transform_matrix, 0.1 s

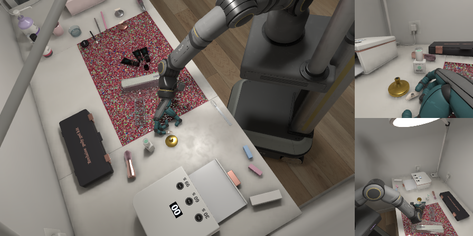R 357 451 751, -59 49 -64, 64 77 0, 25, tips 13 14 91, 13 65 91, 5 37 63. Camera 114 765 1602, 25 -38 -89, -94 -30 -14
matrix: -0.496 0.639 -0.588 0.357 0.408 0.769 0.492 0.451 0.767 0.004 -0.642 0.751; gripper: 0.025; thumb: 0.013 0.014 0.091; index: 0.013 0.065 0.091; middle: 0.005 0.037 0.063

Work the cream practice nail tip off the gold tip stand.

matrix: -0.493 0.640 -0.589 0.356 0.411 0.768 0.490 0.451 0.767 -0.001 -0.642 0.750; index: 0.013 0.064 0.091
